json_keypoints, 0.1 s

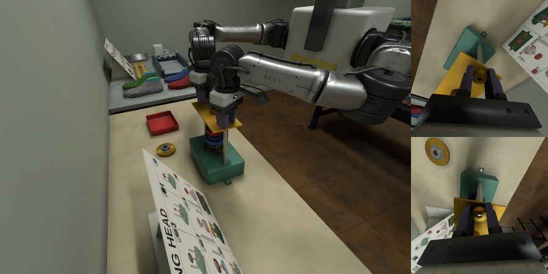R 563 -92 251, 0 0 -100, -98 -20 0, 25. L 596 85 252, 0 0 -100, 96 29 0, 26. Base. Camera 907 492 572, -40 -69 -60, -85 52 -4
{"right": {"points": [562.4, -91.4, 371.2, 585.0, -87.3, 251.3, 540.6, -96.3, 251.2]}, "left": {"points": [595.6, 85.0, 372.0, 617.5, 91.5, 252.0, 573.7, 78.2, 252.0]}, "base": [0.0, 0.0, 0.000]}

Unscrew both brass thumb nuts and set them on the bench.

{"right": {"points": [563.3, -89.5, 371.1, 570.5, -83.1, 251.1, 555.3, -96.5, 251.2]}, "left": {"points": [595.2, 87.0, 371.8, 602.3, 94.4, 251.8, 588.4, 79.4, 251.8]}, "base": [0.0, 0.1, 0.000]}
